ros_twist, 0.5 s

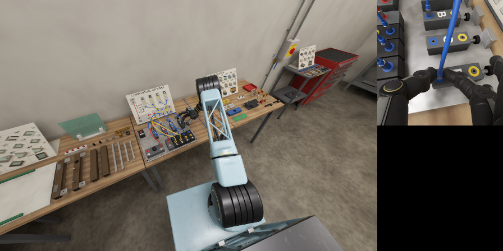R 817 -16 938, 0 72 -69, 100 -2 -3, 6, tips 0 -16 175, 30 94 176, 0 13 177, -30 94 176. Base. Head -17 49. Camera 14 180 1835, 63 -20 -75, -30 -96 0

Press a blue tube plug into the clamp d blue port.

twist: {linear: {x: 0.001, y: 0.002, z: 0.006}, angular: {x: 0.00, y: 0.00, z: 0.00}}
gripper: {position: 0.013}
thumb: {thumb_x: 0.000, thumb_y: -0.034, thumb_z: 0.011}
index: {index_x: 0.000, index_y: 0.000, index_z: 0.000}
middle: {middle_x: 0.000, middle_y: 0.044, middle_z: 0.016}
ring: {ring_x: 0.000, ring_y: 0.000, ring_z: 0.000}
cmd_vel: {linear: {x: 0.000, y: 0.000}, angular: {z: 0.000}}
head: {pan: 0.00, tilt: 0.00}
